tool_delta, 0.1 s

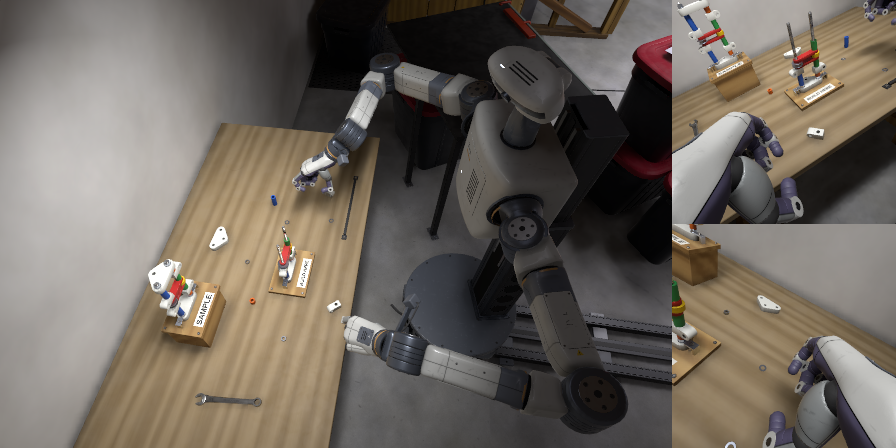R -112 1047 821, -7 95 -30, -100 -6 4, 30, tips 16 16 107, 16 78 108, 6 43 74, -10 40 66, -21 39 60. L 30 1018 375, 9 94 34, 94 3 -35, 16, tips 18 -26 107, 17 -68 108, 6 -44 74, -10 -40 66, -21 -39 59. Base. Camera 1157, -3 83 56, 100 4 0

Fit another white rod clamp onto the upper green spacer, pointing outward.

R460482497495497518501t499499500i500500500m500500500r500500500l500500500 L500500500500500500499t500500500i501500500m500500499r500500500l500500500 B500500500
